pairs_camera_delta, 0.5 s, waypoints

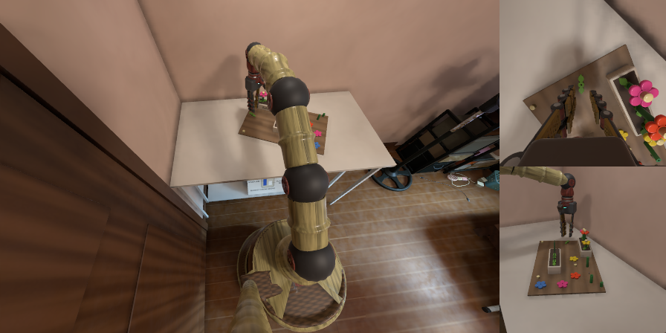R 25 -347 959, 0 51 86, 69 -62 37, 28. Camera 729, 0 -51 -86

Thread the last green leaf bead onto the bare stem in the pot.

position x=-1 y=+9 z=+17 rotation rx=+0.5 ry=+0.4 rz=+0.7
